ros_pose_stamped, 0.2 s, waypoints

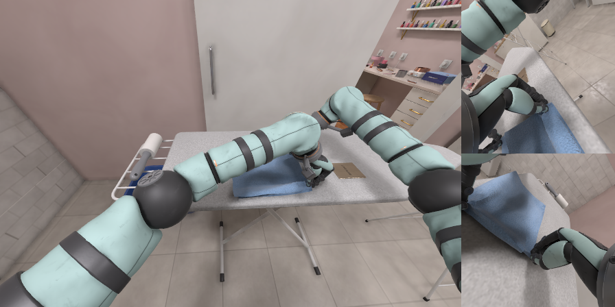R 653 -266 902, 0 0 -100, 14 99 0, 0, tips 15 40 102, 19 50 105, 6 37 103. L 506 -265 901, 0 0 -100, -12 99 0, 0, tips 12 -32 106, 19 -40 105, 4 -40 106. Camera 236 -8 1248, 77 -6 -64, -6 -100 2
right_pose: {position: {x: 0.6533, y: -0.2659, z: 0.9018}, orientation: {x: 0.069, y: 0.998, z: -0.002, w: 0.000}}
right_gripper: {position: 0.0000}
right_thumb: {thumb_x: 0.0148, thumb_y: 0.0398, thumb_z: 0.1021}
right_index: {index_x: 0.0190, index_y: 0.0496, index_z: 0.1046}
right_middle: {middle_x: 0.0055, middle_y: 0.0371, middle_z: 0.1028}
left_pose: {position: {x: 0.5064, y: -0.2651, z: 0.9014}, orientation: {x: -0.060, y: 0.998, z: 0.001, w: 0.001}}
left_gripper: {position: 0.0000}
left_thumb: {thumb_x: 0.0125, thumb_y: -0.0318, thumb_z: 0.1058}
left_index: {index_x: 0.0186, index_y: -0.0401, index_z: 0.1049}
left_middle: {middle_x: 0.0043, middle_y: -0.0404, middle_z: 0.1060}

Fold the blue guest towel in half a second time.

right_pose: {position: {x: 0.6533, y: -0.2656, z: 0.9018}, orientation: {x: 0.069, y: 0.998, z: -0.002, w: 0.000}}
right_thumb: {thumb_x: 0.0156, thumb_y: 0.0575, thumb_z: 0.0929}
right_index: {index_x: 0.0171, index_y: 0.0356, index_z: 0.0985}
right_middle: {middle_x: 0.0046, middle_y: 0.0325, middle_z: 0.0999}
left_pose: {position: {x: 0.5062, y: -0.2653, z: 0.9014}, orientation: {x: -0.059, y: 0.998, z: 0.001, w: 0.001}}
left_thumb: {thumb_x: 0.0164, thumb_y: -0.0640, thumb_z: 0.0900}
left_index: {index_x: 0.0144, index_y: -0.0206, index_z: 0.0943}
left_middle: {middle_x: 0.0039, middle_y: -0.0301, middle_z: 0.1003}
